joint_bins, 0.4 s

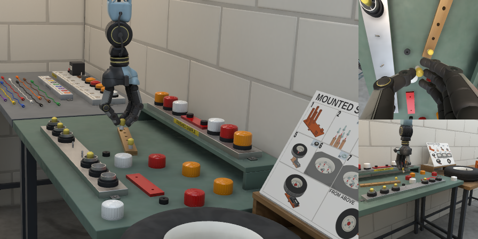R joints -1 68 1 111 30 -3 -13, 605 11 983, 6 -1 -100, 96 -27 6, 15, tips 0 -17 175, 30 13 176, 0 21 179, -30 13 176. Torso joints 934. Camera -478 -1518 1448, 64 73 -24, 76 -65 5

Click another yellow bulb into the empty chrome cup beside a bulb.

172 128 146 159 116 94 102 1 128 127 129 128 128 128 128 128 128 128 128 128 127
